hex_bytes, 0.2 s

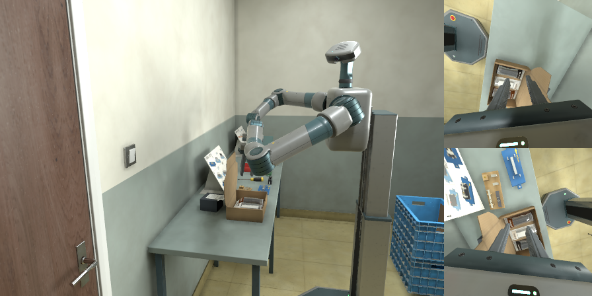R 185 491 1901, -1 100 0, 78 0 -63, 44. L 126 486 1598, -15 98 13, -97 -12 -21, 44. Base. Camera 775, 0 21 98, 100 1 0

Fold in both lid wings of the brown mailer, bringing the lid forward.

8376467007FC80355DA807319917648E78CCA86A72800800800
